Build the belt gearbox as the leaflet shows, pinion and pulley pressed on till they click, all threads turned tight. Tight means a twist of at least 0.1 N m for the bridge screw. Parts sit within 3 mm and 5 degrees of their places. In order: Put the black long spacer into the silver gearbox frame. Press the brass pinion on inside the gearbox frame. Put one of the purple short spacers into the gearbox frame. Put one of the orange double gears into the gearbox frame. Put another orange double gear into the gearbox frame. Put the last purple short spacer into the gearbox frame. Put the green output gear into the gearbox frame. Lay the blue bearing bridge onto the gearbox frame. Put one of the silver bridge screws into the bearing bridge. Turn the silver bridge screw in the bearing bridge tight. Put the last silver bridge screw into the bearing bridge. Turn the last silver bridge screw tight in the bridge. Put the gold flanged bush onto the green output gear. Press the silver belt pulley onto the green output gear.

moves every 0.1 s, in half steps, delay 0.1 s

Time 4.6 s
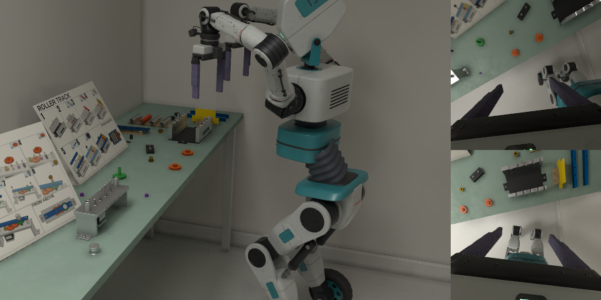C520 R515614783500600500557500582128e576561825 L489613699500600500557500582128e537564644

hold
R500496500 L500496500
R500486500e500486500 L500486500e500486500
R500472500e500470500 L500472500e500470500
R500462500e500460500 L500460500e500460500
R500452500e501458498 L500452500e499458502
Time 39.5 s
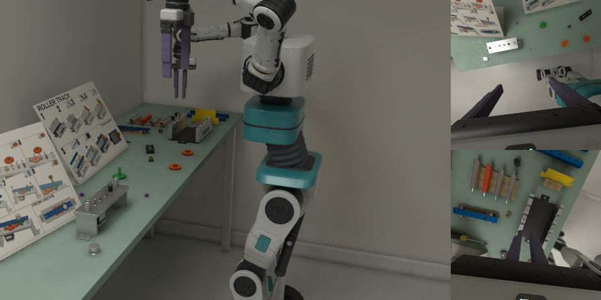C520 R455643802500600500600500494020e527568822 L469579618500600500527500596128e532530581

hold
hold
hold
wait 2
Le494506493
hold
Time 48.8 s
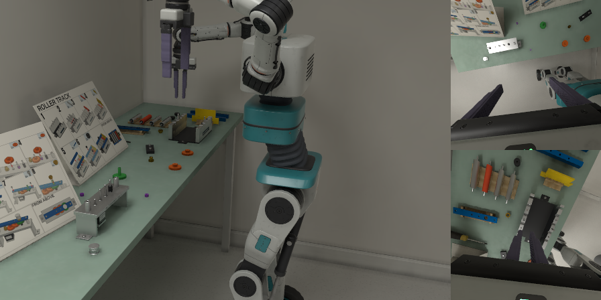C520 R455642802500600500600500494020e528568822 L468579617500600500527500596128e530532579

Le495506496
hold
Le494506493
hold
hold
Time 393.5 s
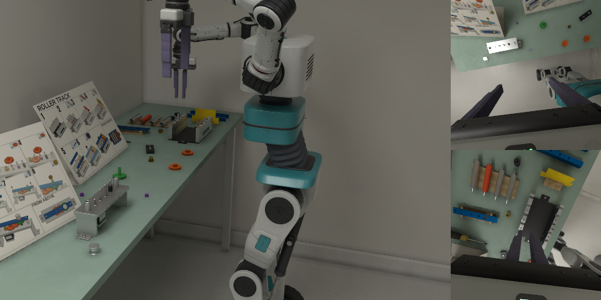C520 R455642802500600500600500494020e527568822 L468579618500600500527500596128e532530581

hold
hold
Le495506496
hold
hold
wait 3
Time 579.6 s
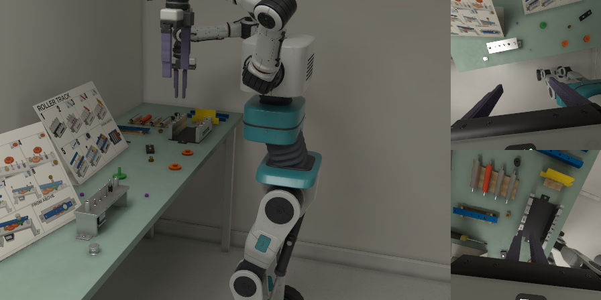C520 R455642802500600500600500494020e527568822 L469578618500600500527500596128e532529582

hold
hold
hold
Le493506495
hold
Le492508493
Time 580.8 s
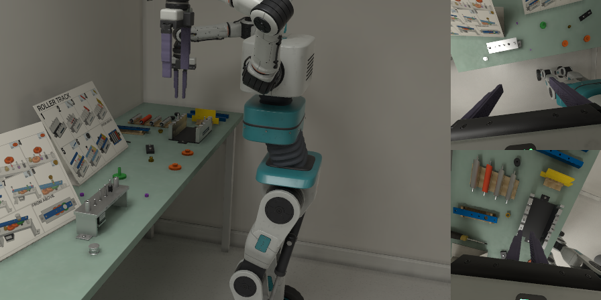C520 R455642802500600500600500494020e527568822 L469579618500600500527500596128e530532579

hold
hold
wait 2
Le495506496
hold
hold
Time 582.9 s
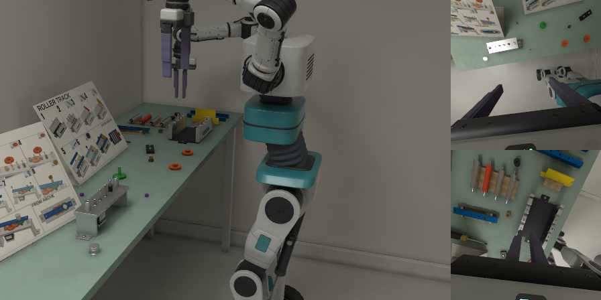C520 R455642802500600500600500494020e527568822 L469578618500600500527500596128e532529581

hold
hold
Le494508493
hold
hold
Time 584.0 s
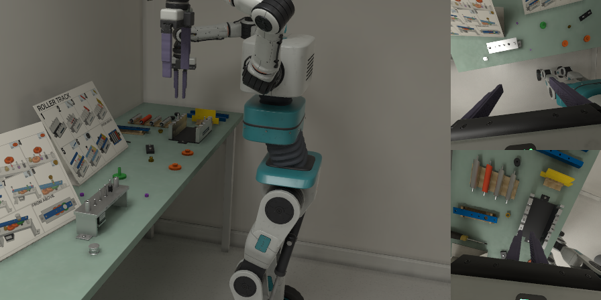C520 R455642802500600500600500494020e527568822 L469579618500600500527500596128e531531580

hold
hold
Le493506495
hold
hold
Le495504496
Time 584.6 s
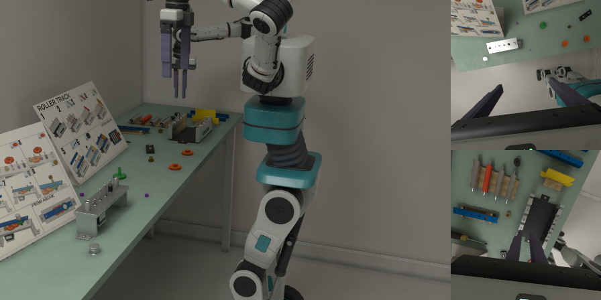C520 R455642802500600500600500494020e528568822 L468579617500600500527500596128e530532579

hold
hold
hold
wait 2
Le493508495
hold
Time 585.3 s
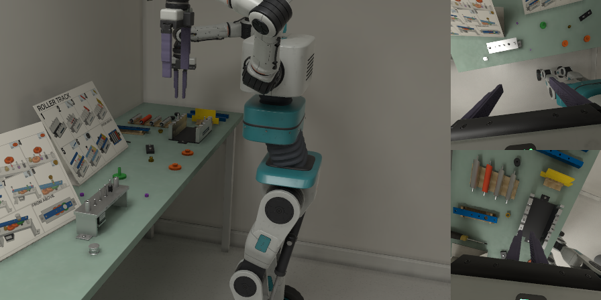C520 R455642802500600500600500494020e527568822 L468579618500600500527500596128e529533578

hold
hold
hold
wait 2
Le493506495
hold
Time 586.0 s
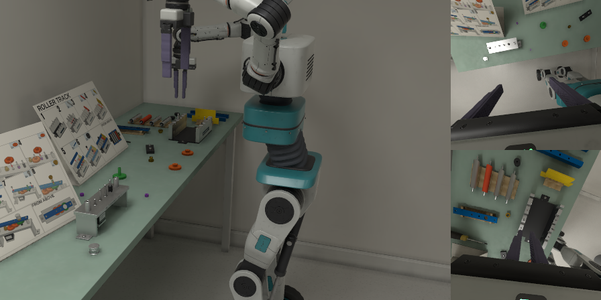C520 R455642802500600500600500494020e528568822 L468579618500600500527500596128e528534578

hold
hold
hold
Le505494504
Le516480515
Le525472525
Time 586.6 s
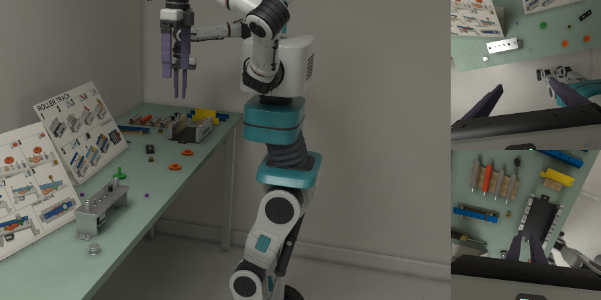C520 R455642802500600500600500494020e527568822 L468579617500600500527500596128e528534578

Le522476521
hold
hold
hold
hold
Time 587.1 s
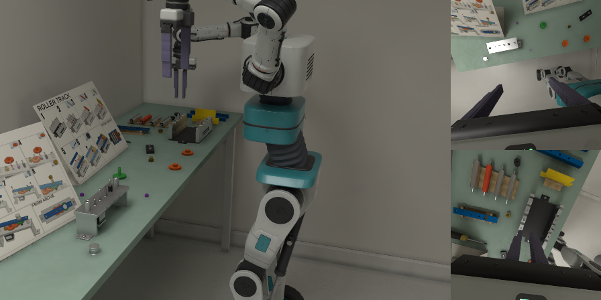C520 R455642802500600500600500494020e527568822 L469579617500600500527500596128e532529581

hold
hold
Le495506496
hold
hold
hold
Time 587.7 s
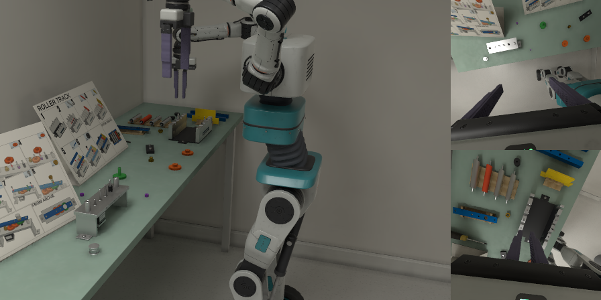C520 R455643802500600500600500494020e528568822 L468579618500600500527500596128e531530581

hold
Le496506494
hold
Le494508493
hold
hold
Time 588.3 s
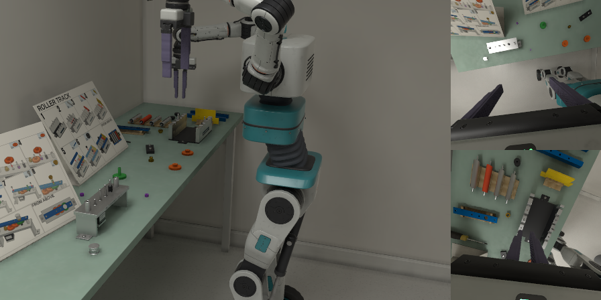C520 R455642802500600500600500494020e527568822 L469579618500600500527500596128e530531580

hold
hold
Le495504496
hold
hold
hold
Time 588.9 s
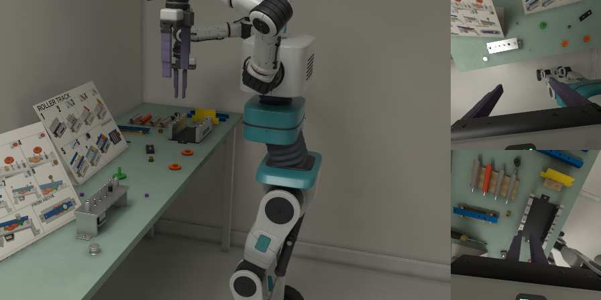C520 R455642802500600500600500494020e528568822 L468579617500600500527500596128e530532579

hold
Le493506495
hold
hold
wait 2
Le493508495
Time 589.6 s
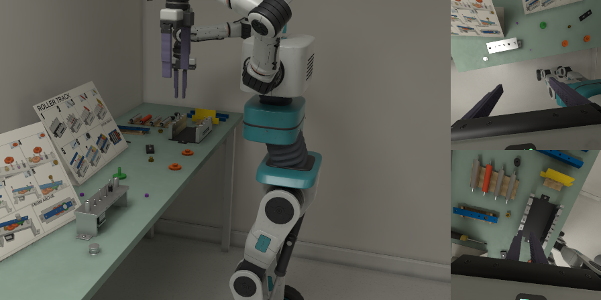C520 R455642802500600500600500494020e527568822 L469579618500600500527500596128e529533578

hold
hold
hold
hold
hold
Le513484511
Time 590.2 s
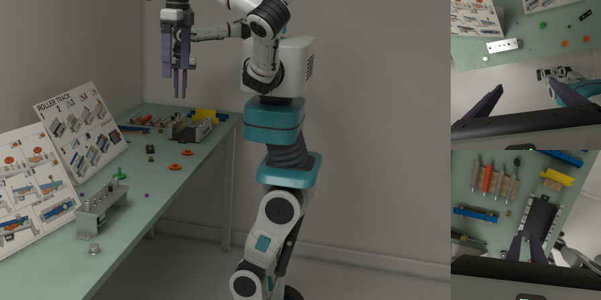C520 R455642802500600500600500494020e528568822 L469579618500600500527500596128e528534578

Le524472522
Le524474522
hold
hold
hold
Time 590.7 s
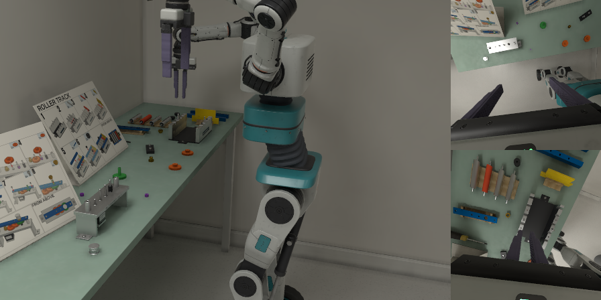C520 R455642802500600500600500494020e527568822 L469579618500600500527500596128e532529581

hold
hold
Le494508493
hold
hold
hold
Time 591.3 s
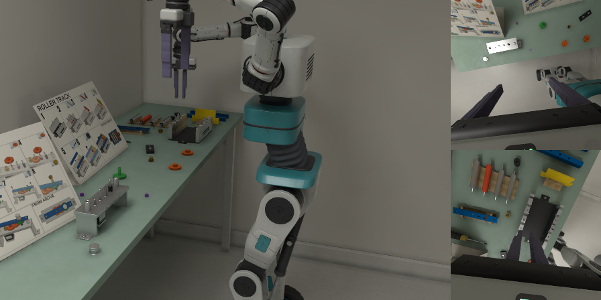C520 R455642802500600500600500494020e528568822 L468579618500600500527500596128e531530581

hold
hold
Le494508493
hold
hold
hold
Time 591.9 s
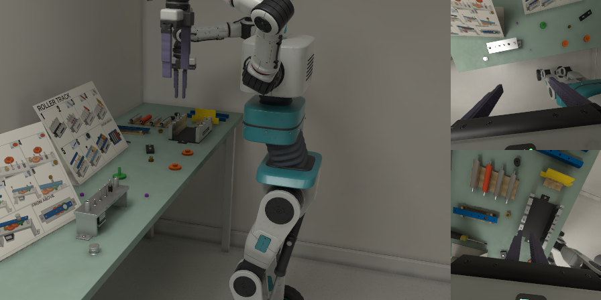C520 R455642802500600500600500494020e528568822 L469579618500600500527500596128e530531580

hold
Le495504496
hold
Le494508493
hold
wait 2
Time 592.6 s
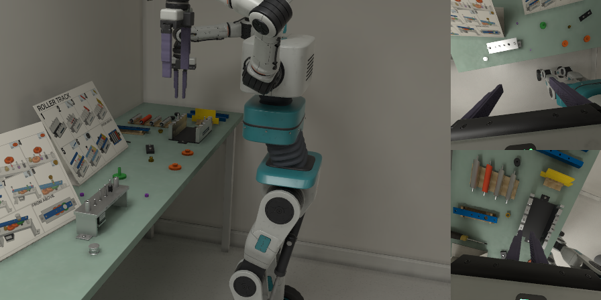C520 R455642802500600500600500494020e528568822 L468579618500600500527500596128e529533579

hold
Le493506495
hold
hold
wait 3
Le493506495
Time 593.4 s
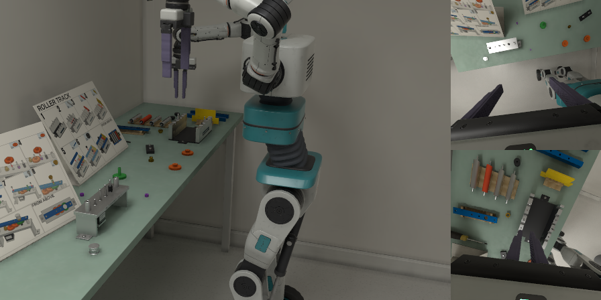C520 R455642802500600500600500494020e528568822 L469579618500600500527500596128e528533578

hold
hold
hold
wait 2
Le513484511
Le525470525
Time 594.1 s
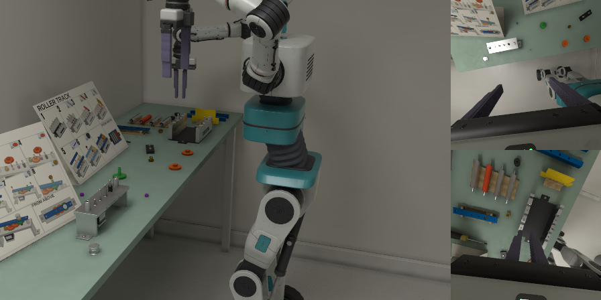C520 R455642802500600500600500494020e527568822 L468579618500600500527500596128e528534577

Le525472525
hold
hold
hold
hold
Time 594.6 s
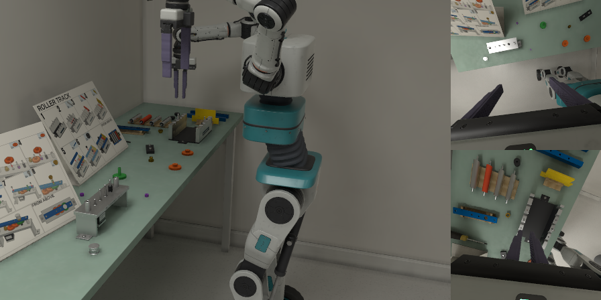C520 R455642802500600500600500494020e527568822 L468579618500600500527500596128e532529581

hold
Le494508493
hold
hold
hold
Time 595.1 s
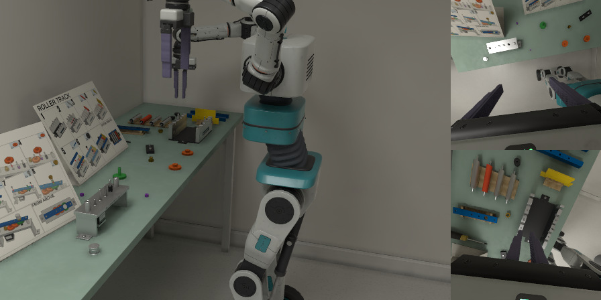C520 R455642802500600500600500494020e528568822 L468579618500600500527500596128e531530580

hold
hold
Le494506493
hold
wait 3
Le495506496
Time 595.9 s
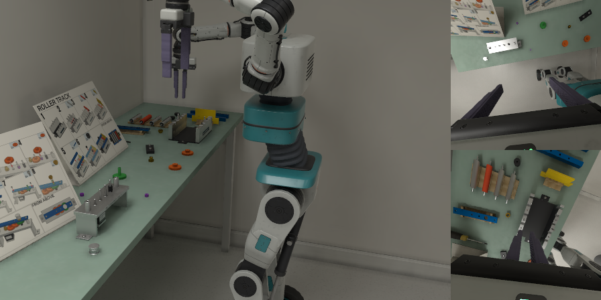C520 R455642802500600500600500494020e527568822 L469579618500600500527500596128e530531580

hold
Le493508495
hold
hold
hold
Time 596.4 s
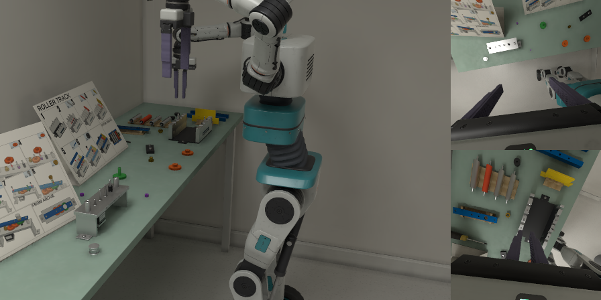C520 R455642802500600500600500494020e528568822 L468579618500600500527500596128e529533579

hold
hold
Le495504496
hold
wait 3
Le495504496
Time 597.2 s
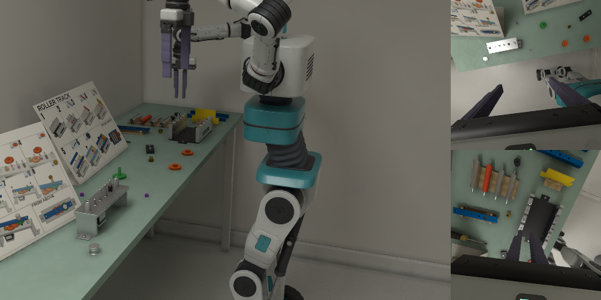C520 R455642802500600500600500494020e527568822 L469579618500600500527500596128e529533578

hold
hold
hold
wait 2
Le516482515
Le527470525
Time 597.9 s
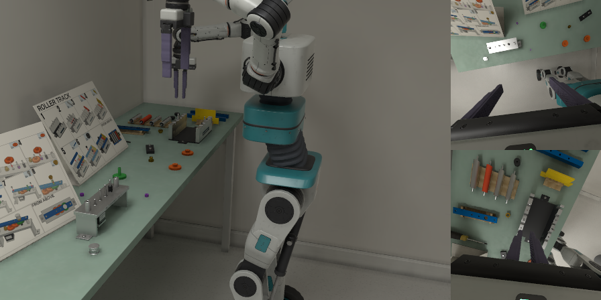C520 R455642802500600500600500494020e527568822 L469579618500600500527500596128e528534578

Le522478521
hold
hold
hold
hold
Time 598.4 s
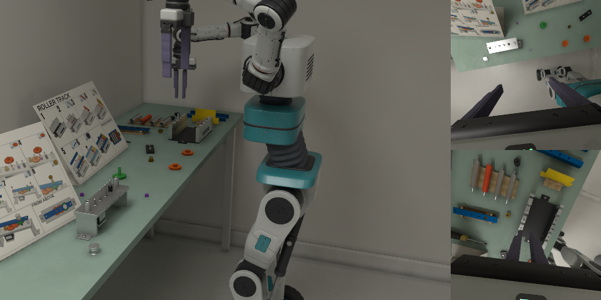C520 R455642802500600500600500494020e528568822 L468579617500600500527500596128e532529582

Le496504494
hold
hold
hold
hold
Le493506495
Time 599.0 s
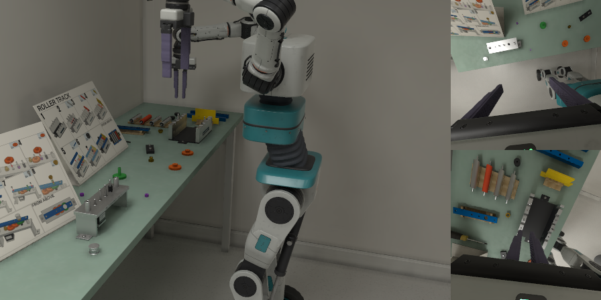C520 R455642802500600500600500494020e527568822 L468579618500600500527500596128e532530581

hold
Le492508493
hold
hold
hold
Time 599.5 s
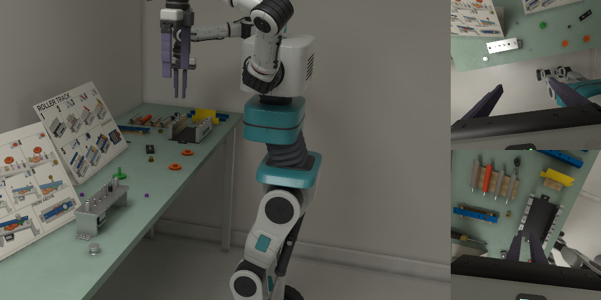C520 R455642802500600500600500494020e527568822 L468579617500600500527500596128e530531579

hold
Le493508495
hold
hold
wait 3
Le494506493
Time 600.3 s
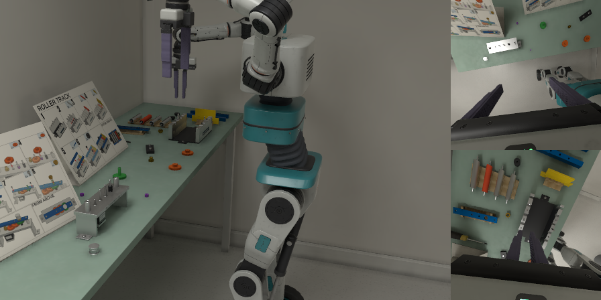C520 R455642802500600500600500494020e528568822 L468579618500600500527500596128e529532579

hold
hold
hold
hold
hold
Le493508495
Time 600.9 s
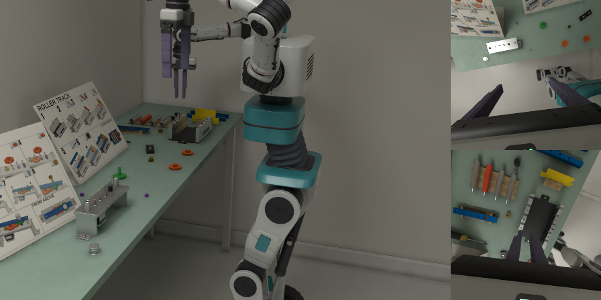C520 R455642802500600500600500494020e527568822 L469579618500600500527500596128e528533578

hold
hold
hold
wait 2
Le511486511
Le524472522
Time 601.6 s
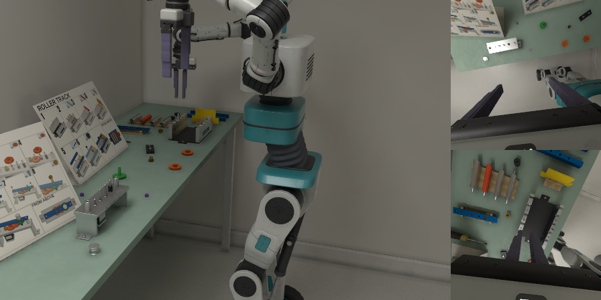C520 R455642802500600500600500494020e528568822 L468579618500600500527500596128e528534577

Le525472525
hold
hold
hold
hold
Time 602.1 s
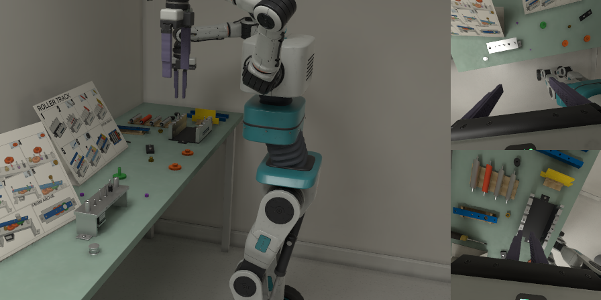C520 R455642802500600500600500494020e527568822 L469579618500600500527500596128e532529581

hold
Le494506493
hold
hold
hold
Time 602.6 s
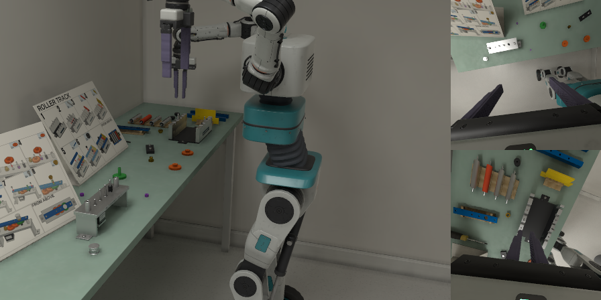C520 R455642802500600500600500494020e527568822 L468579618500600500527500596128e531530580

hold
hold
Le494508493
hold
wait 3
Le495506496
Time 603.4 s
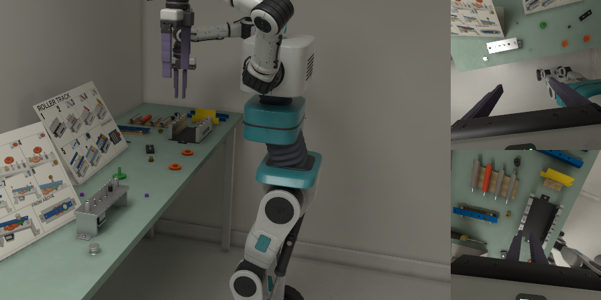C520 R455642802500600500600500494020e527568822 L469579618500600500527500596128e530531580

hold
hold
hold
Le495504496
hold
